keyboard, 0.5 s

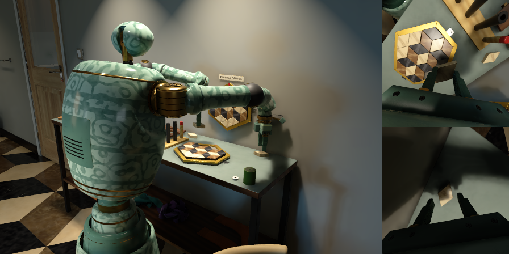R 348 493 1313, -1 100 0, 4 0 -100, 56. L 41 402 1406, -1 100 0, 9 1 100, 37. Base. Camera 1305, 0 29 96, 100 0 0

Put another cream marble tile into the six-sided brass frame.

L> d19 f76 s8 e4 x8
